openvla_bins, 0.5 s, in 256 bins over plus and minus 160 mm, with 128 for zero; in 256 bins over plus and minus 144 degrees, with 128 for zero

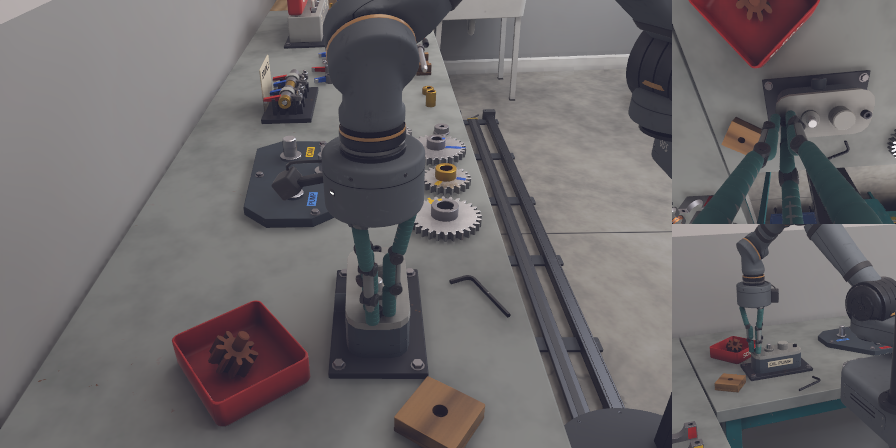R 47 95 670, 6 84 53, -57 -41 71, 12. Camera 520, -5 -84 -54

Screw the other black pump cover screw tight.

128 128 128 128 130 130 0
